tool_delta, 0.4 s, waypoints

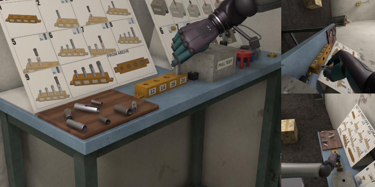R 103 300 1073, -52 72 46, -64 3 -77, 6, tips 15 32 125, 15 62 125, 7 44 66, -10 42 59, -22 40 54. Camera 364, 0 34 94, 100 0 0

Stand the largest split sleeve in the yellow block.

R500500500500500500506t500496500i500505500m500500500r500500499l500500500
